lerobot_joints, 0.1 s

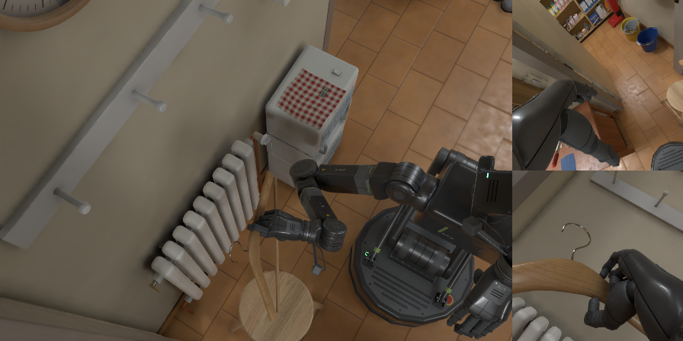R joints 27 57 1 137 -29 -107 47, 401 -528 1068, 32 -79 -52, 22 -47 85, 21, tips 17 23 107, 17 72 107, 6 45 63, -11 43 56, -22 42 51. L joints 169 -9 -103 28 126 -115 41, 359 -27 1393, -9 0 -100, -100 0 9, 96, tips 15 12 123, 21 -106 124, 4 -106 125, -13 -107 122, -28 -104 102. Torso joints 192. Camera 661 -285 2447, -28 -22 -93, -52 85 -5
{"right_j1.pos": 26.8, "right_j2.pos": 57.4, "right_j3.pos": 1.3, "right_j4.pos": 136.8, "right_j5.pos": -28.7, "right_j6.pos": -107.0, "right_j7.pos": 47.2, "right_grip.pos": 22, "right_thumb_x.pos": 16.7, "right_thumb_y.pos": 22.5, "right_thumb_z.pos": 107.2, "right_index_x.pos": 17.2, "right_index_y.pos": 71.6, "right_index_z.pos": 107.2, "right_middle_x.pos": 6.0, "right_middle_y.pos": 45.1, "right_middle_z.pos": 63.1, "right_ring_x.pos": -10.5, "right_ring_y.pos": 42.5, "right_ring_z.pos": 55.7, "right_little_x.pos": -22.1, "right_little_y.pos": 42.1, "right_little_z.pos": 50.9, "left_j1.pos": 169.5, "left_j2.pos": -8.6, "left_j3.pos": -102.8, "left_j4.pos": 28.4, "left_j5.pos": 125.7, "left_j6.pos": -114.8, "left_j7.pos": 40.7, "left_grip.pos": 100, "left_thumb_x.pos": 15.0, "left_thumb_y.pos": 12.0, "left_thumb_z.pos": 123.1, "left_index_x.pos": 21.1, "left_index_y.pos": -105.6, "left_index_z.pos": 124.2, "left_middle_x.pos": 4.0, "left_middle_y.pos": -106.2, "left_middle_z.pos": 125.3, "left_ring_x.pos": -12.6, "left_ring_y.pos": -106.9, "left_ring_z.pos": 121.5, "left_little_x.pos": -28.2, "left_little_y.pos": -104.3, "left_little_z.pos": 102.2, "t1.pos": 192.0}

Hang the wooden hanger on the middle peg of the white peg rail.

{"right_j1.pos": 34.9, "right_j2.pos": 53.4, "right_j3.pos": 3.1, "right_j4.pos": 134.5, "right_j5.pos": -36.8, "right_j6.pos": -102.8, "right_j7.pos": 38.2, "right_grip.pos": 6, "right_thumb_x.pos": 17.9, "right_thumb_y.pos": 39.4, "right_thumb_z.pos": 100.1, "right_index_x.pos": 19.7, "right_index_y.pos": 55.8, "right_index_z.pos": 101.1, "right_middle_x.pos": 6.0, "right_middle_y.pos": 45.2, "right_middle_z.pos": 63.1, "right_ring_x.pos": -10.8, "right_ring_y.pos": 42.8, "right_ring_z.pos": 55.3, "right_little_x.pos": -21.4, "right_little_y.pos": 41.2, "right_little_z.pos": 51.6, "left_j1.pos": 169.6, "left_j2.pos": -9.0, "left_j3.pos": -102.8, "left_j4.pos": 27.5, "left_j5.pos": 125.6, "left_j6.pos": -115.1, "left_j7.pos": 40.3, "left_grip.pos": 100, "left_thumb_x.pos": 15.0, "left_thumb_y.pos": 12.0, "left_thumb_z.pos": 123.1, "left_index_x.pos": 21.1, "left_index_y.pos": -105.6, "left_index_z.pos": 124.2, "left_middle_x.pos": 4.0, "left_middle_y.pos": -106.2, "left_middle_z.pos": 125.3, "left_ring_x.pos": -12.6, "left_ring_y.pos": -106.9, "left_ring_z.pos": 121.5, "left_little_x.pos": -28.2, "left_little_y.pos": -104.3, "left_little_z.pos": 102.2, "t1.pos": 190.8}
